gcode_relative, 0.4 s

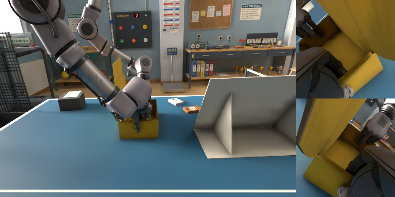R 46 -119 51, 1 6 -100, 24 97 6, 3, tips 15 34 122, 21 52 124, 5 52 124, -12 43 56, -28 40 51. L 105 102 45, 6 15 -99, 33 93 16, 3, tips 15 -36 123, 21 -55 124, 5 -54 122, -12 -43 56, -28 -40 50. Base. Camera -50 -731 401, 21 91 -35, 97 -24 -4

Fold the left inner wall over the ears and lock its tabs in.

T1 G91 G1 X-0.4 Y1.0 Z-1.1 A-10.1 B2.5 C-0.2 S0.2
T2 G91 G1 X0.0 Y0.0 Z0.0 A0.0 B0.0 C0.0 S0.6
